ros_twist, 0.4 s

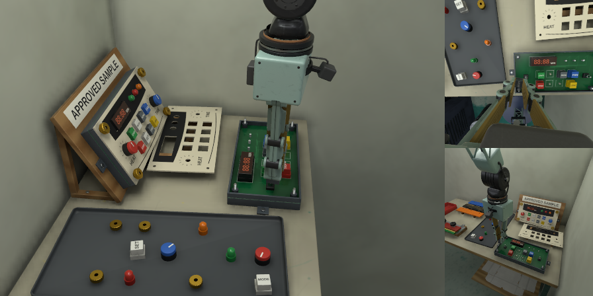R 685 -32 100, 0 1 -100, -16 -99 -1, 21. Base. Camera 707 673 604, 10 -83 -56, -99 -12 0

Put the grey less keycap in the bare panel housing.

twist: {linear: {x: -0.018, y: -0.105, z: -0.001}, angular: {x: 0.00, y: 0.00, z: 1.21}}
gripper: {position: 0.011}
cmd_vel: {linear: {x: 0.000, y: 0.000}, angular: {z: 0.000}}
